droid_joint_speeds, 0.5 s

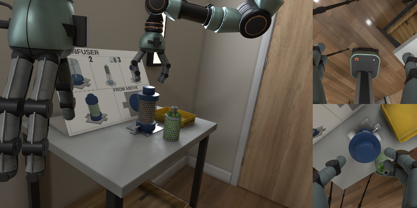R joints 9 33 88 33 -97 166, 461 -435 191, 0 0 -100, -98 -22 0, 65, tips 0 -42 146, 12 40 147, -12 40 147. L joints 57 -19 17 -11 -75 109, 622 30 188, 0 0 -100, 0 -100 0, 126, tips 0 75 145, 12 -74 147, -12 -74 147. Torso joints 925. Base. Camera 534 277 297, -14 -95 -27, -99 12 9

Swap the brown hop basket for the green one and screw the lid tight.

[-0.01, -0.03, -0.02, -0.05, 0.03, 0.00, 0.56, 0.000, 0.009, 0.000, 0.000, -0.010, 0.000, 0.000, -0.010, 0.000, 0.00, 0.00, 0.00, 0.00, 0.00, 0.00, 0.00, 0.000, 0.000, 0.000, 0.000, 0.000, 0.000, 0.000, 0.000, 0.000, 0.000, 0.000, 0.000, 0.000]
